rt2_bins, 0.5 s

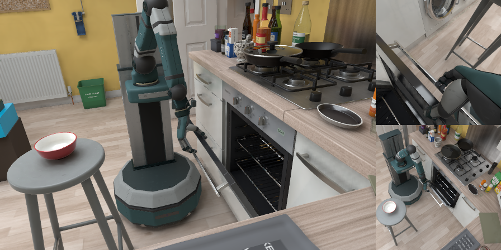R 488 142 676, 21 67 -71, 26 -74 -62, 57, tips 16 8 125, 21 80 126, 4 80 125. Camera 1439 -147 1255, -87 23 -44, 28 96 -5

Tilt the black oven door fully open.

0 127 54 72 117 125 115 150 128 130 128 128 128 128 128 128 128
